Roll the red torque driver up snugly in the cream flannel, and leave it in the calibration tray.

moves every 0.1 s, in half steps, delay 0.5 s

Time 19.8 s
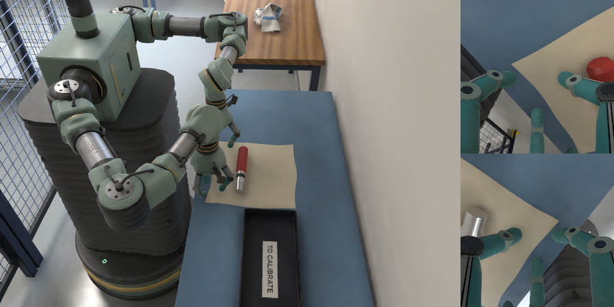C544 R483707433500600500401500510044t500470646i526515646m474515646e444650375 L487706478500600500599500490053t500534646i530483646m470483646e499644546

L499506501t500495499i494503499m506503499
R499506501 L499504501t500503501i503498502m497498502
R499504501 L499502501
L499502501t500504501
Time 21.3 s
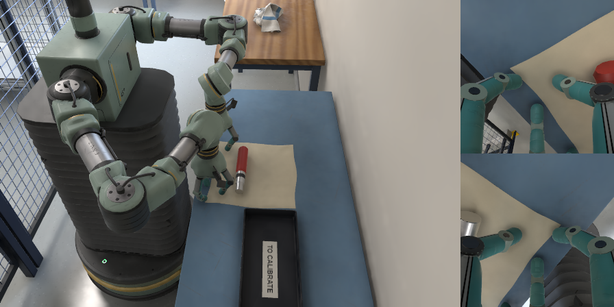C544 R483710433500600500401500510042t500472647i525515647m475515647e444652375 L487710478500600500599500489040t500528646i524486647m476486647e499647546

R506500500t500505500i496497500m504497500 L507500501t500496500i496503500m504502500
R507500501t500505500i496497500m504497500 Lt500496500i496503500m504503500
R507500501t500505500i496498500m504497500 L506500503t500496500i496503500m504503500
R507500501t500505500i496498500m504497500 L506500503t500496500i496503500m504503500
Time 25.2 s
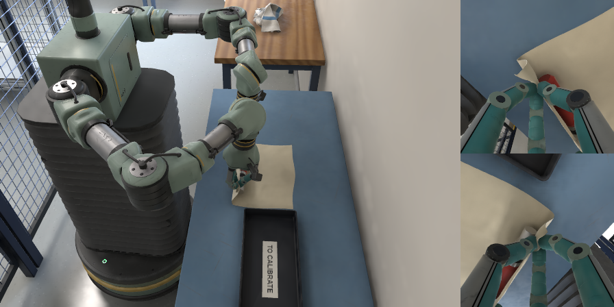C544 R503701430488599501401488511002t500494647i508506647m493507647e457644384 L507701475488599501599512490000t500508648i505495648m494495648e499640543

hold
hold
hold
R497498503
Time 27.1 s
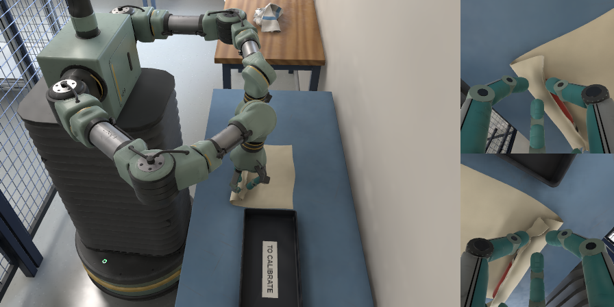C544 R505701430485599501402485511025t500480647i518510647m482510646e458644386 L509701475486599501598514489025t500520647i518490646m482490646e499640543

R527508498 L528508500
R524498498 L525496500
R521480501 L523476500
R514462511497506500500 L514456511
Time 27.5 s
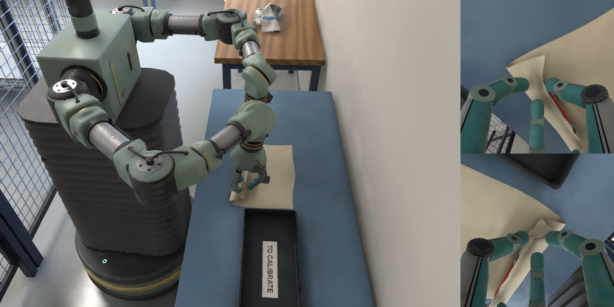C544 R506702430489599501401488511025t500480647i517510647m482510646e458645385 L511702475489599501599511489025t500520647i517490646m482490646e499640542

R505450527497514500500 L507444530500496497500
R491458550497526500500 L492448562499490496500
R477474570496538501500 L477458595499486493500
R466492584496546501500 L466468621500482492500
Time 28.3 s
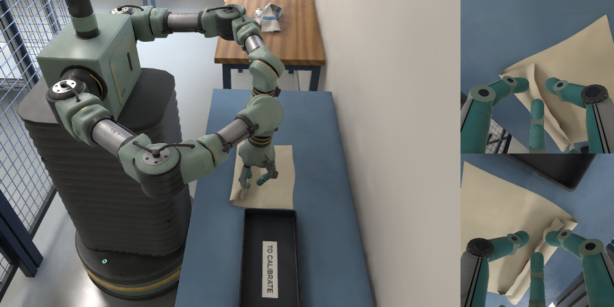C544 R511697433490599501402490518025t500480647i517510647m482510646e462642390 L517696479492600501599508492025t500520647i517490646m482490646e499635548

R470504563497534500500 L473486580500488494500
R479502541497524500500 L481492551
L489494528
hold
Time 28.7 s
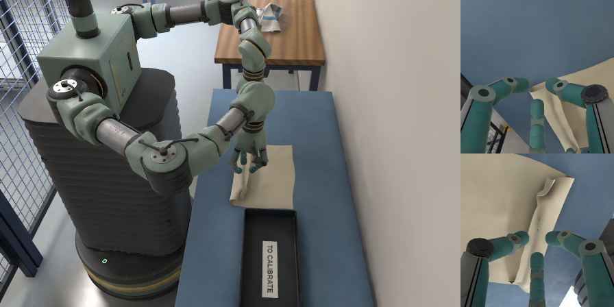C544 R506697446490599501410490542025t500480647i517510647m482510646e466645394 L511692498497600500600503502025t500520647i517490646m482490646e499632570

hold
hold
hold
R492506506500504500500
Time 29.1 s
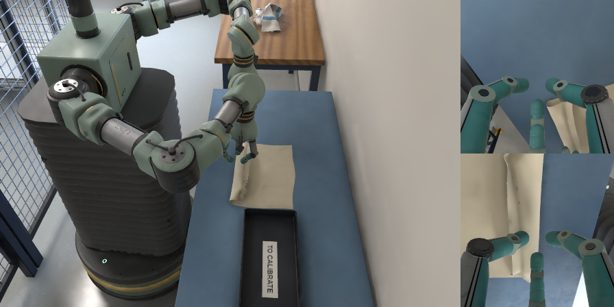C544 R501698455489599501419491558025t500480647i517510647m482510646e468648397 L507691510501600499600499508025t500520647i517490646m482490646e497632580

R486516509500506500500
R485522507 L497498500
R490522504500504500500
R499516501
R511508500
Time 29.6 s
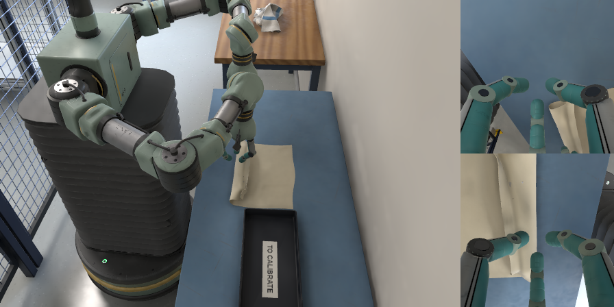C544 R501698456489599501420491559025t500480647i517510647m482510646e469648397 L507690511500600500600500509025t500520647i517490646m482490646e497632581

R523504497
R534502497
R541504495
R544504495t500497501
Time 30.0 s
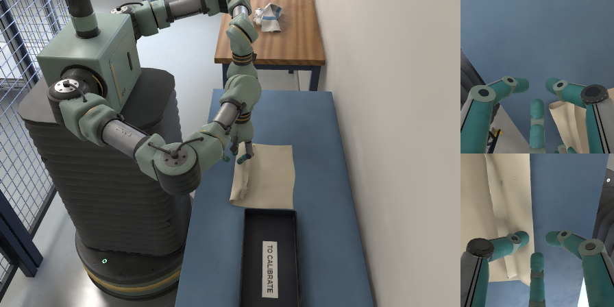C544 R499701457489599501421491561025t500480647i517510647m482510646e468651397 L507690511500600500600500509025t500520647i517490646m482490646e497632581

R542504494
R542504494t500496501
R542504494
R544504492t500499500
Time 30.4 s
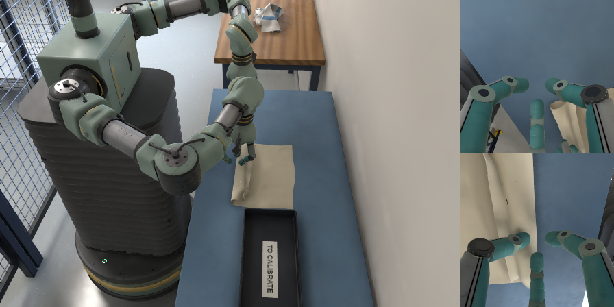C544 R503702456489599501422491562023t500482646i517510647m482510646e469651398 L507690511500600500600500509025t500520647i517490646m482490646e497632580

R544504492t500501500m499500501
R544504492m498500501
R544504492m498500502
R544504492
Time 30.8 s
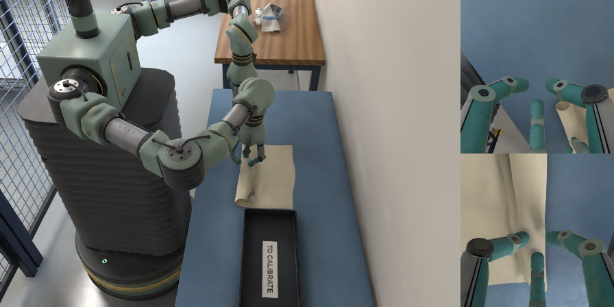C544 R510702455489599501422491561025t500479647i517510647m483510646e471650401 L507690511500600500600500509025t500520647i517490646m482490646e497632580

R540504494m499500501
R532502495i501499501m501500500
R520494497i502500501m501500499
R506482497i503500502
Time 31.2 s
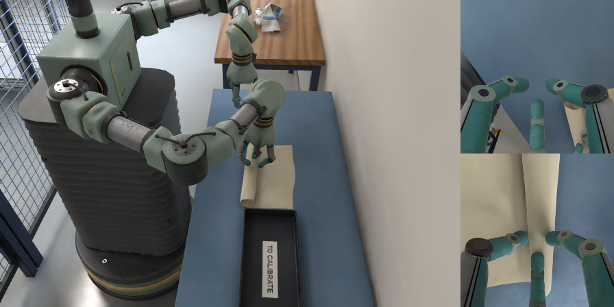C544 R516703455489599502422490562024t500479647i517510647m483510646e473649404 L507690511500600500600500509025t500520647i517490646m482490646e497632580

R477466503
R451460508i501500500
R429468512i499500499
R424480512e478510468 Le501502499
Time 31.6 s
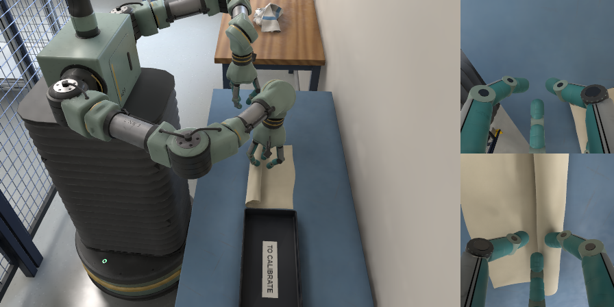C544 R522703454489599501422490562024t500480647i516509646m482510647e475648407 L507690511500600500600500509025t500520647i517490646m482490646e497632580

R441492509
hold
hold
R493498501
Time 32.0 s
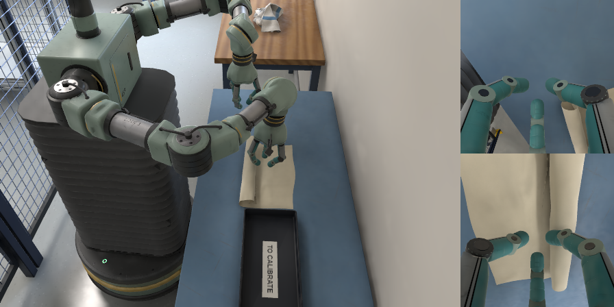C544 R520699454489599501422491561025t500480647i518510647m483510647e474645404 L507690511500600500600500509025t500520647i517490646m482490646e497632581

hold
hold
hold
hold
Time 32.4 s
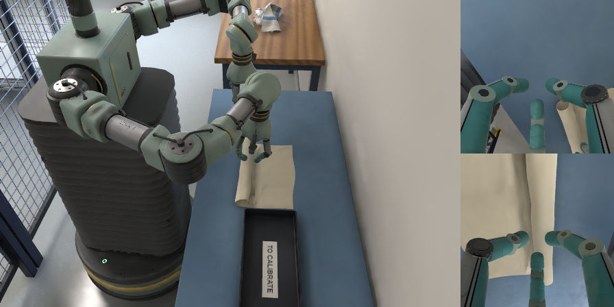C544 R511698455490599501422491561024t500480647i517510646m483510647e472647401 L507690511500600500600500509025t500520647i517490646m482490646e497632581

R497498500
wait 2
R480498500t500498500i502501500m498501500
R463498503
R451500505
R449500506
R462508505500498500500
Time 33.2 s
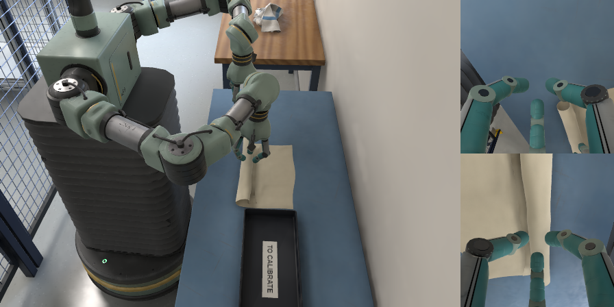C544 R511698455489599501422491561024t500480647i517510646m483510647e471647401 L507690511500600500600500509025t500520647i517490646m482490646e497632581

R477516503
R490522502
R497524503
R506516500
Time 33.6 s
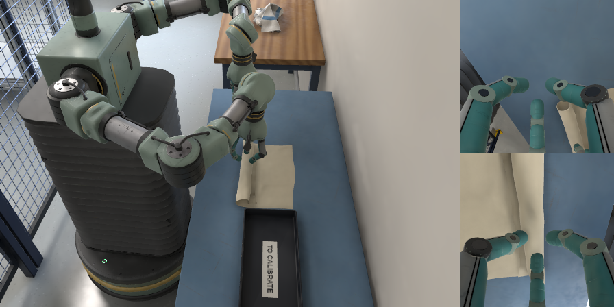C544 R506698455489599501422491562028t500478647i519511646m481511647e470648399 L507690511500600500600500509025t500520647i517490646m482490646e497632581

R513508498
R525504497
R535504495
R544504495
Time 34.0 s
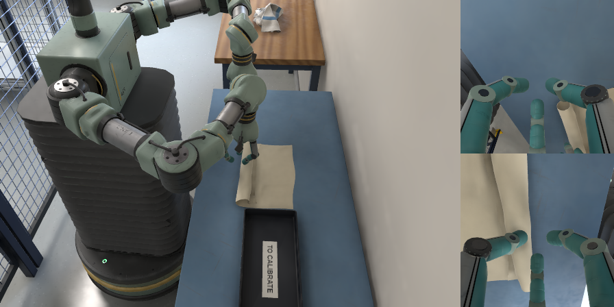C544 R503701456489599501421491561028t500478647i519511646m481511647e469650398 L507690511500600500600500509025t500520647i517490646m482490646e497632581

R548506494
R548506494t500497502
R548506494
R548504491
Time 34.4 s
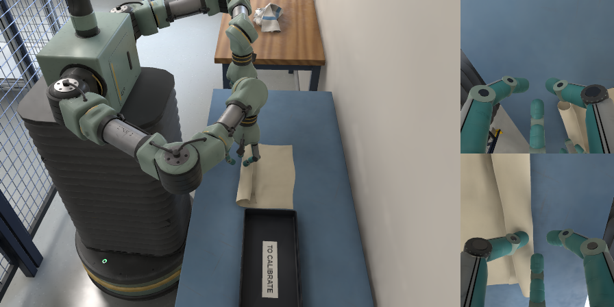C544 R505702455489599501421491561027t500480646i519511646m481511647e470650399 L507690511500600500600500509025t500520647i517490646m482490646e497632580

R548506491
R549506492t500501499
R549506492m496499502
R549506492
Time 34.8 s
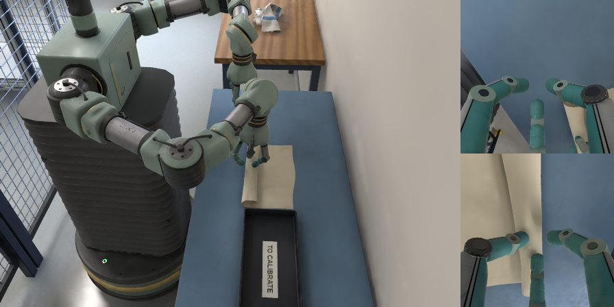C544 R512703455489599501421491561028t500478647i519511646m483512646e472649402 L507690511500600500600500509025t500520647i517490646m482490646e497632580

R547506492m496500503
R541506492i501501501m499501501
R534504494m501501500
R521492496i502502502
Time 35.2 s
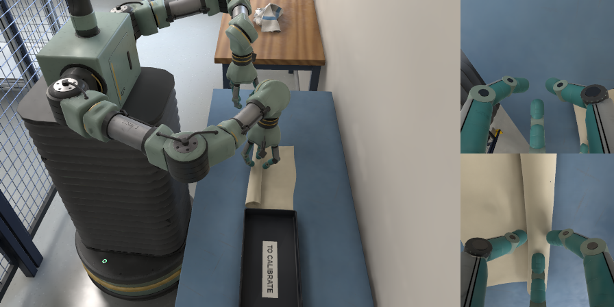C544 R520703454489599502421490561027t500477647i519511646m483511645e474648406 L507690511500600500600500509025t500520647i517490646m482490646e497632580

R507480499i503502503m501500499
R477468503
R451460508
R428468511i499500499
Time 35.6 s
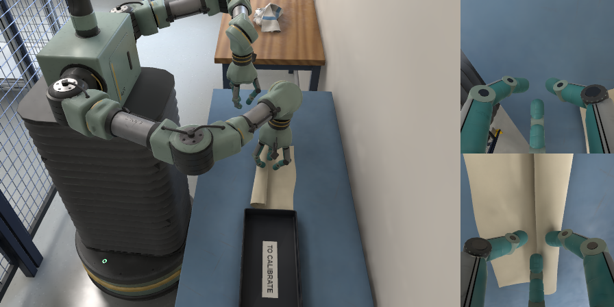C544 R527703452489599501421490561028t500478646i517510645m479511648e477647410 L507690511500600500600500509025t500520647i517490646m482490646e497632580

R421480512i499499499
R438492509
hold
hold
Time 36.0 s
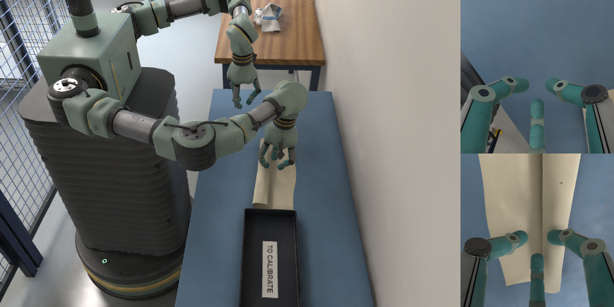C544 R528701452489599501421491561029t500478646i520512648m481511647e476645409 L507691511500600500600500509025t500520647i517490646m482490646e497632581

R493496501
hold
hold
R489506503500502500500
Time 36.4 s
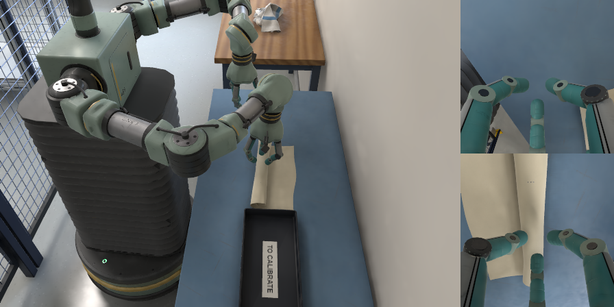C544 R517698454490599501421491561029t500478646i519511647m481511647e473645404 L507690511500600500600500509025t500520647i517490646m482490646e497632581

R483516506500504500500
R483522506
R489522503
R501516501
R513508498
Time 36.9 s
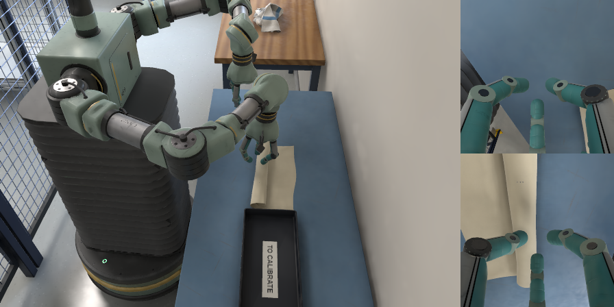C544 R516698454489599501421491561029t500478646i519511647m481511647e473645403 L507690511500600500600500509025t500520647i517490646m482490646e497632581

R525504497
R538502495t500499501
R545504494
R549504492e522502535
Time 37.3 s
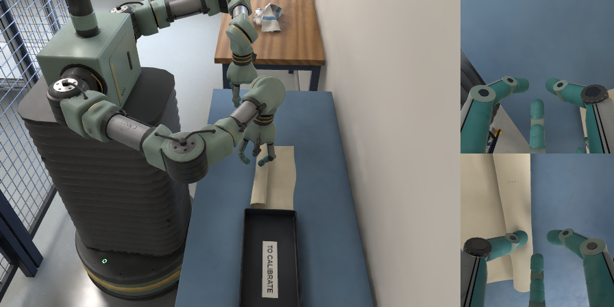C544 R514701454489599501422491562029t500478646i519511647m481511647e472648403 L507690511500600500600500509025t500520647i517490646m482490646e497632581

R549504492t500497501e520506537
R549504492e520504537 Le501510501
R549504492t500499501
R549506492t500501500
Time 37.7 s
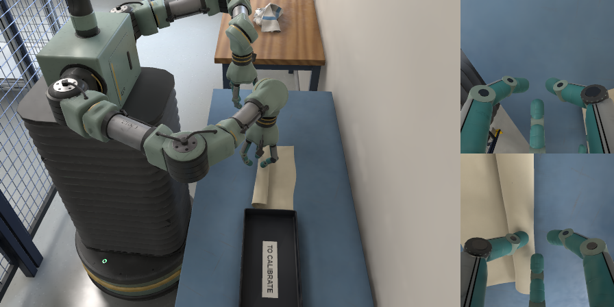C544 R518702454489599501422491562027t500480646i519511647m481511647e474647405 L507690511500600500600500509025t500520647i517490646m482490646e497632580

R549504492
R549504490
R548504491
R548504491m499500501
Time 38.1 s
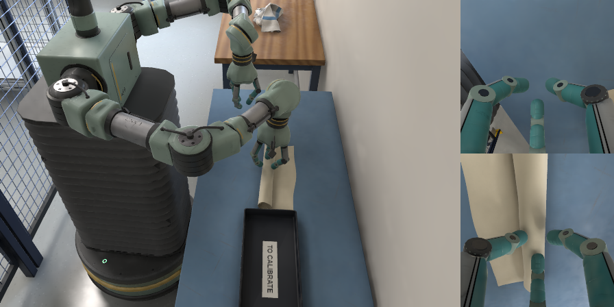C544 R526702453489599502422490562029t500477647i519511647m482511646e477647410 L507690511500600500600500509025t500520647i517490646m482490646e497632581

R544506492
R537504494
R523492497m501500500
R507480499i503502502
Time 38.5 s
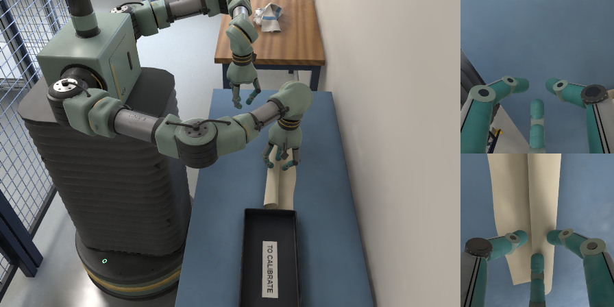C544 R534703452489599502422490562028t500478647i519511646m481511646e480646416 L507690511500600500600500509025t500520647i517490646m482490646e497633581

R477468503499500493500
R446464509498500487500i501501500
R422470511498500482500
R412482512498500482500
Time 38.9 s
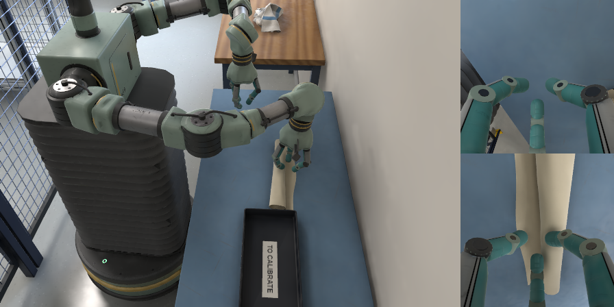C544 R541703451489599501422490562027t500478647i517510646m480511647e482645422 L507691511500600500600500509025t500520647i517490646m482490646e497633580

R429492509500500486500
R453498508
R479498504500500497500
R492498503
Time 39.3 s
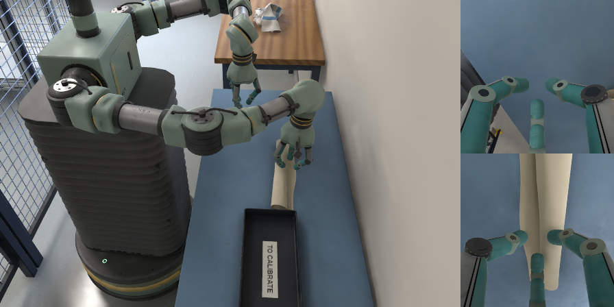C544 R538700451492600501422493562029t500478647i520511647m481511647e479644415 L507690511500600500600500509025t500520647i517490646m482490646e497633581

hold
hold
R496506501
R497516503
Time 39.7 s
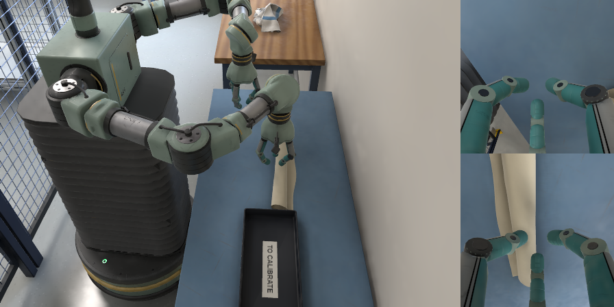C544 R528699452500600500422500562029t500478647i520511647m481511647e475645406 L507690511500600500600500509025t500520647i517490646m482490646e497633581

R497524503
R500524503
R506516500
R513508498
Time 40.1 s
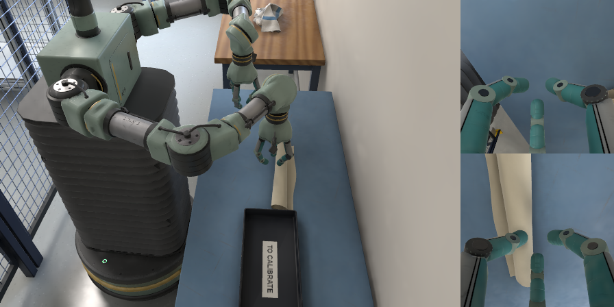C544 R528699452500600500422500562029t500478647i520511647m481511647e475645406 L507690511500600500600500509025t500520647i517490646m482490646e497633581

R525502497
R535502495
R544502495t500498501
R547504492
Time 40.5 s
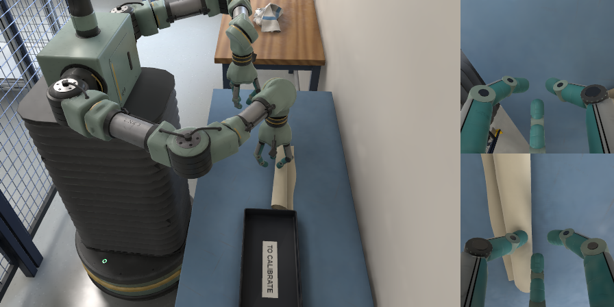C544 R528702453500600500422500562028t500479647i520511647m481511647e475648406 L507690511500600500600500509025t500520647i517490646m482490646e497633581

R548502494t500497501
R547502492
R548502491t500499500m498499500
R549502490t500501500
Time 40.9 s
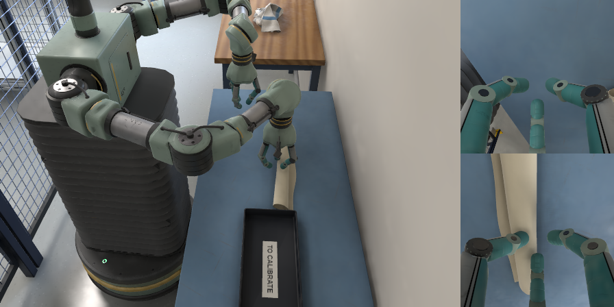C544 R533702452500600500422500562028t500479646i520511647m481511647e476647409 L507690511500600500600500509025t500520647i517490646m482490646e497633580

R549502490
R549502490m497500502
R548502491m497501502
R548502491m497501502
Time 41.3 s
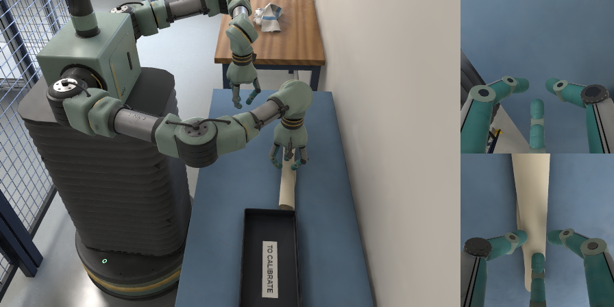C544 R540702451499600501422499562028t500477647i520511647m483511646e479646415 L507690511500600500600500509025t500520647i517490646m482490646e497633581

R541504492i500500501m500501500
R534502494m501500499
R520492497
R507478499i503502502
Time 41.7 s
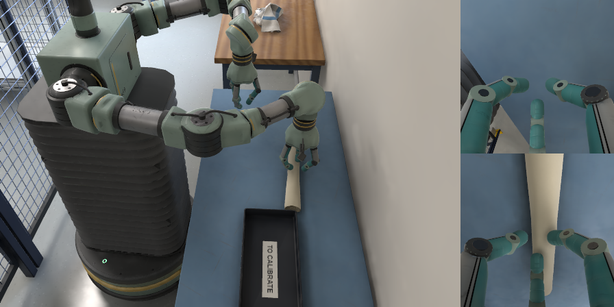C544 R548702450499600501422499562029t500478647i519511646m480511647e482645423 L507690511500600500600500509025t500520647i517490646m482490646e497633580

R496466499
R487460502
R487466502
Ri500500499
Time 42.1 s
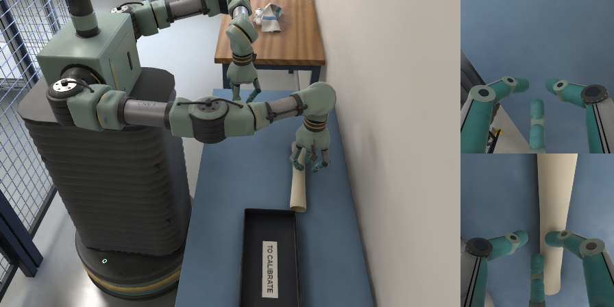C544 R554703449499600500422499562027t500478647i517510646m481511646e485644433 L507691511500600500600500509025t500520647i517490646m482490646e497633580

R492490500500502500500
hold
hold
hold
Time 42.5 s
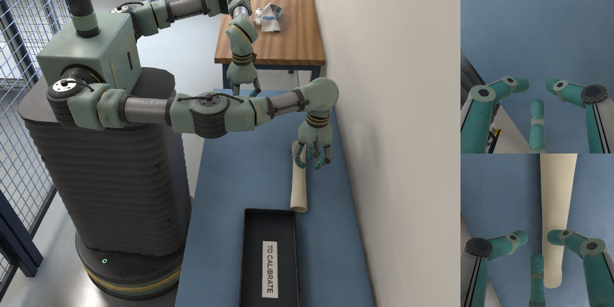C544 R554698449500600500422500562029t500478647i520511647m481511646e485641432 L507690511500600500600500509025t500520647i517490646m482490646e497633581

R493498501500496500500t500496499i503502500m496502500
R492498500500492500500t500487499i511506500m489506500
R489498500500488500500t500480500i517510501m482510501
R486500500500484500500t500475500i522513500m478513500
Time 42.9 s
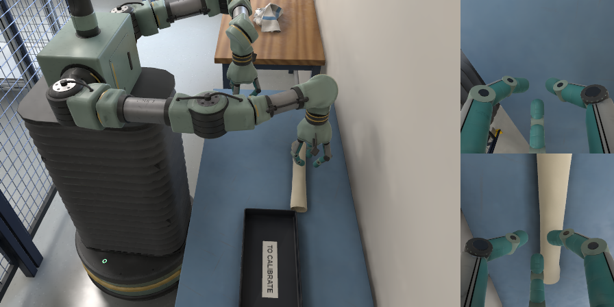C544 R553697449500600500422500563029t500478647i519511646m481511646e485641432 L507690511500600500600500509025t500520647i517490646m482490646e497633581

R483500500500480500500t500481500i518510500m482510500
R480500500500478500500
R479502499500476500500m495503500
R477502500500474500500
R477502500500472500500
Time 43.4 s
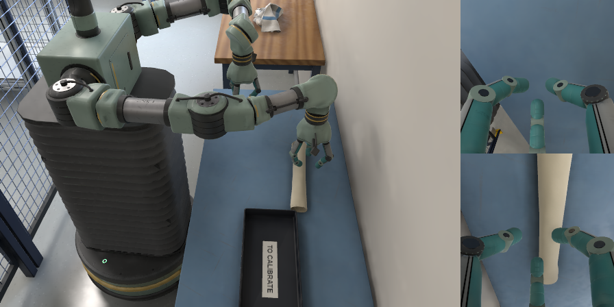C544 R553697449499600500420500560057t500463647i531518647m469518647e484641430 L507690511500600500600500509025t500520647i517490646m482490646e497633581

R477502500500472500500
R477502500500470500500
R477502500500472500500e494510483
R477500500500472500500e497510486
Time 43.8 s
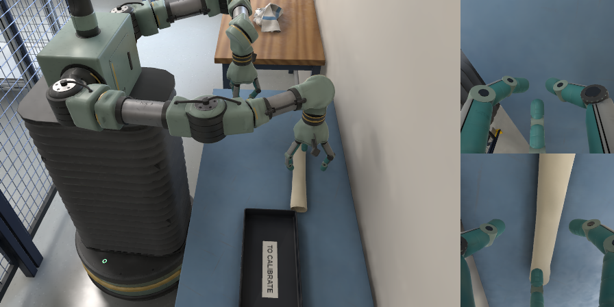C544 R551698449500600500414500550088t500448646i545526647m455526647e483641426 L507690511500600500600500509025t500520647i517490646m482490646e497633581

R479500502500472500500
R480500500500474500500
R483502500500476500500
R483502500500480500500
